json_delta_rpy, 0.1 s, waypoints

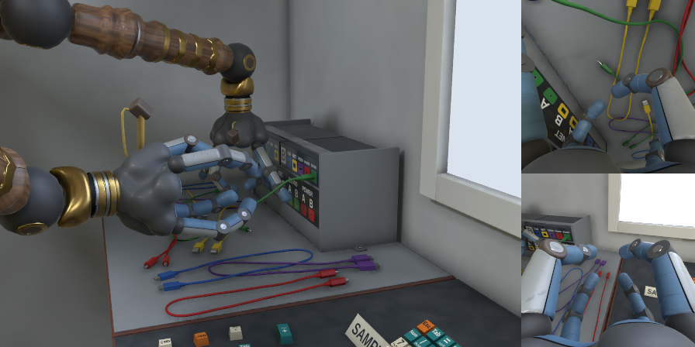R 641 -303 1011, 96 26 -8, 13 -70 -70, 55, tips 0 -37 179, 37 0 179, 0 37 179, -37 0 179. L 748 88 888, 0 0 -100, -91 -42 0, 20, tips 0 20 163, 144 0 159, 0 -20 162, -144 0 160. Base. Camera 460 -1056 1209, 27 93 -23, 96 -29 -3

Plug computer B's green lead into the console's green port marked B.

{"right": {"position": {"x": -0.1, "y": 0.3, "z": -0.2}, "thumb": {"thumb_x": 0.0, "thumb_y": -0.1, "thumb_z": 0.0}, "index": {"index_x": 0.1, "index_y": 0.0, "index_z": -0.1}, "middle": {"middle_x": 0.0, "middle_y": -0.3, "middle_z": 0.2}, "ring": {"ring_x": -0.1, "ring_y": 0.0, "ring_z": 0.0}}, "left": {"position": {"x": 2.0, "y": -17.0, "z": -58.9}, "rotation": {"roll": 0.0, "pitch": 0.1, "yaw": -0.3}, "thumb": {"thumb_x": 0.0, "thumb_y": -0.3, "thumb_z": -0.1}, "index": {"index_x": 2.5, "index_y": 0.0, "index_z": -2.4}, "middle": {"middle_x": 0.0, "middle_y": -0.1, "middle_z": 0.0}, "ring": {"ring_x": -2.4, "ring_y": 0.0, "ring_z": -2.3}}}
